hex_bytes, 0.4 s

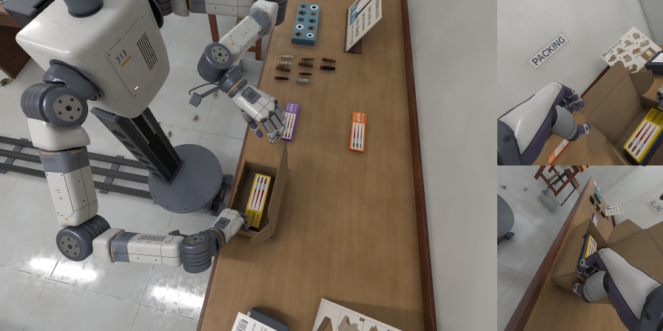R -66 816 165, 29 96 -3, 33 -7 94, 4, tips 16 34 124, 27 51 124, 5 54 125, -12 55 121, -26 52 109. L 30 579 359, 31 92 -25, -71 40 58, 33, tips 15 -23 124, 21 -71 125, 4 -71 125, -13 -72 121, -27 -73 109. Base. Camera 1676, -3 90 42, 100 3 0

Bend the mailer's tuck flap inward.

800800800800800800FFF80080080080080080080180D8158008008008008008009E54E87D974976F692A077FE8177FF8008008007FF7E68008007F4800800800800800800800
